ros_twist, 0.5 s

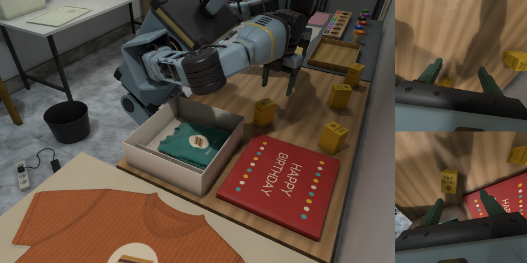R 489 -131 173, 0 -1 -100, 98 -18 0, 78. L 467 88 174, 0 0 -100, 99 17 -1, 78. Base. Camera 684 -995 683, -38 67 -64, 87 50 0

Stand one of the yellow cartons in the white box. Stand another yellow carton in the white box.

right_twist: {linear: {x: 0.000, y: 0.000, z: 0.000}, angular: {x: 0.00, y: 0.00, z: 0.00}}
right_gripper: {position: 0.078}
left_twist: {linear: {x: 0.000, y: 0.000, z: 0.000}, angular: {x: 0.00, y: 0.00, z: 0.00}}
left_gripper: {position: 0.078}
cmd_vel: {linear: {x: 0.013, y: 0.031}, angular: {z: 0.000}}
